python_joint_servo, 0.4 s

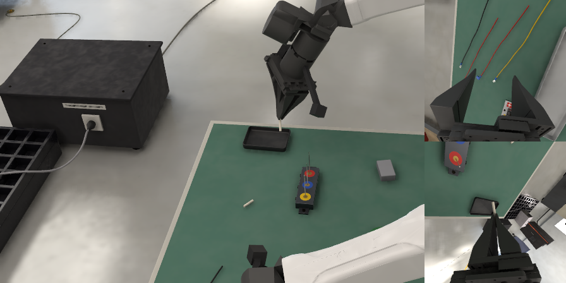R joints 13 10 96 45 93 55, 462 -181 129, 49 6 -87, 58 72 38, 4. L joints -27 -10 123 53 69 75, 344 330 113, 37 -21 -90, -92 -20 -33, 75. Camera 57 817 953, 39 -67 -63, -90 -41 -12
right.servo_j([0.226, 0.179, 1.669, 0.779, 1.627, 0.960])
right.gripper.move(0.004)
left.servo_j([-0.464, -0.176, 2.139, 0.922, 1.209, 1.317])
left.gripper.move(0.075)

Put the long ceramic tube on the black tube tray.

right.servo_j([0.120, 0.315, 1.516, 0.906, 1.523, 1.112])
right.gripper.move(0.000)
